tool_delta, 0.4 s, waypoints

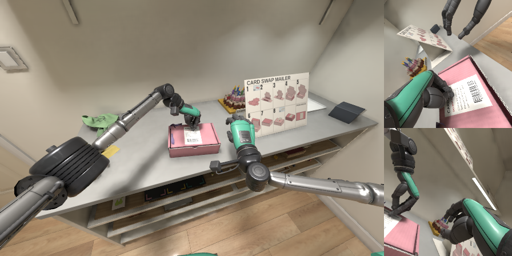R 152 332 384, 0 57 82, -1 -82 57, 23, tips 15 28 125, 22 65 125, 4 65 126, -13 66 121, -27 68 109. L 8 407 466, 3 100 0, -96 3 -29, 0, tips 14 -55 119, 22 -47 124, 4 -49 124, -13 -51 121, -28 -53 109. Base. Head -6 33. Camera 492, 1 66 75, 100 -1 0

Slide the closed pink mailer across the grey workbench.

R500500500500500500501t500499500i500500500m500500500r500500500l500500500 L503489512t506476484i497520489m501510494r500500500l500500500 B500500500 E501500
